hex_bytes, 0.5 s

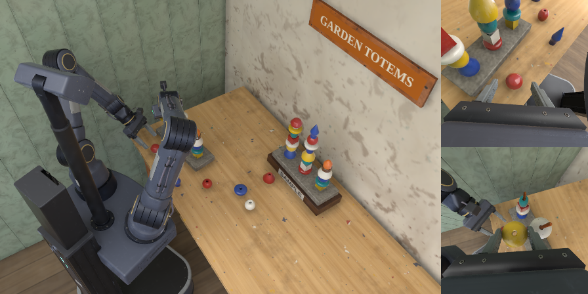R -230 1186 1179, -19 84 51, 94 0 34, 55. L -321 1358 1192, 59 78 -22, -34 0 -94, 72. Base. Camera 1428, 0 76 65, 100 0 0

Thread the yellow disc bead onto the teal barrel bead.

B268BD904561891BB89827FB7FE7FE800800800589800800800
